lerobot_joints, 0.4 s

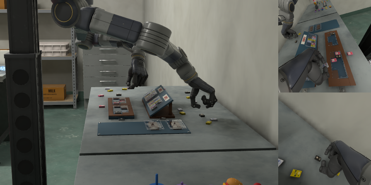R joints 22 73 -106 79 37 -58 77, 575 -54 32, 0 0 -100, 100 3 0, 10, tips 17 29 106, 18 65 108, 6 44 75, -10 40 66, -21 39 60. L joints 83 63 -102 107 95 -78 -43, 301 216 70, -35 2 -94, -28 95 12, 4, tips 18 -33 106, 19 -59 108, 6 -45 64, -10 -41 58, -22 -41 52. Torso joints 570. Base. Camera 191 -1601 407, 8 98 -19, 100 -8 0
{"right_j1.pos": 21.8, "right_j2.pos": 73.0, "right_j3.pos": -105.5, "right_j4.pos": 78.8, "right_j5.pos": 37.5, "right_j6.pos": -57.6, "right_j7.pos": 76.5, "right_grip.pos": 11, "right_thumb_x.pos": 17.3, "right_thumb_y.pos": 29.1, "right_thumb_z.pos": 106.5, "right_index_x.pos": 17.8, "right_index_y.pos": 64.9, "right_index_z.pos": 108.0, "right_middle_x.pos": 6.4, "right_middle_y.pos": 43.8, "right_middle_z.pos": 74.5, "right_ring_x.pos": -10.0, "right_ring_y.pos": 40.3, "right_ring_z.pos": 66.1, "right_little_x.pos": -21.5, "right_little_y.pos": 39.1, "right_little_z.pos": 59.7, "left_j1.pos": 82.6, "left_j2.pos": 63.2, "left_j3.pos": -102.2, "left_j4.pos": 106.7, "left_j5.pos": 94.9, "left_j6.pos": -78.2, "left_j7.pos": -42.7, "left_grip.pos": 4, "left_thumb_x.pos": 18.2, "left_thumb_y.pos": -32.8, "left_thumb_z.pos": 106.3, "left_index_x.pos": 18.6, "left_index_y.pos": -59.3, "left_index_z.pos": 108.0, "left_middle_x.pos": 6.3, "left_middle_y.pos": -44.6, "left_middle_z.pos": 64.2, "left_ring_x.pos": -9.7, "left_ring_y.pos": -41.5, "left_ring_z.pos": 57.6, "left_little_x.pos": -21.8, "left_little_y.pos": -41.2, "left_little_z.pos": 52.0, "t1.pos": 570.2, "forward.pos": 0.0, "left.pos": 0.0, "turn_left.pos": 0.0}

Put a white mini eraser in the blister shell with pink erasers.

{"right_j1.pos": 21.8, "right_j2.pos": 73.0, "right_j3.pos": -105.5, "right_j4.pos": 78.8, "right_j5.pos": 37.5, "right_j6.pos": -57.6, "right_j7.pos": 76.5, "right_grip.pos": 11, "right_thumb_x.pos": 17.3, "right_thumb_y.pos": 29.3, "right_thumb_z.pos": 105.6, "right_index_x.pos": 17.8, "right_index_y.pos": 64.9, "right_index_z.pos": 108.0, "right_middle_x.pos": 6.4, "right_middle_y.pos": 43.9, "right_middle_z.pos": 74.7, "right_ring_x.pos": -10.1, "right_ring_y.pos": 40.2, "right_ring_z.pos": 65.7, "right_little_x.pos": -21.3, "right_little_y.pos": 39.3, "right_little_z.pos": 59.5, "left_j1.pos": 78.9, "left_j2.pos": 58.4, "left_j3.pos": -108.0, "left_j4.pos": 100.7, "left_j5.pos": 97.6, "left_j6.pos": -83.4, "left_j7.pos": -57.3, "left_grip.pos": 0, "left_thumb_x.pos": 18.2, "left_thumb_y.pos": -35.1, "left_thumb_z.pos": 104.5, "left_index_x.pos": 19.2, "left_index_y.pos": -54.8, "left_index_z.pos": 105.8, "left_middle_x.pos": 6.3, "left_middle_y.pos": -44.2, "left_middle_z.pos": 64.4, "left_ring_x.pos": -9.9, "left_ring_y.pos": -41.0, "left_ring_z.pos": 58.2, "left_little_x.pos": -21.4, "left_little_y.pos": -40.8, "left_little_z.pos": 52.2, "t1.pos": 570.3, "forward.pos": 0.0, "left.pos": 0.0, "turn_left.pos": 0.0}
